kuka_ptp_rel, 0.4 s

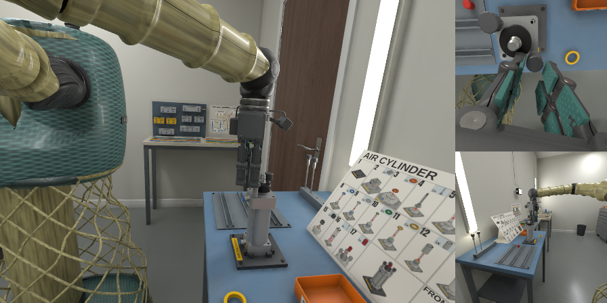R joints 129 74 51 120 98 84 62, 596 -421 217, 0 0 -100, -34 -94 0, 26. Torso joints 711. Base. Camera 471 -862 376, 16 96 -22, 99 -15 6

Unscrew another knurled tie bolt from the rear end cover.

PTP_REL {A1 0.76, A2 -1.52, A3 -1.32, A4 -0.44, A5 0.81, A6 -1.12, A7 31.09}
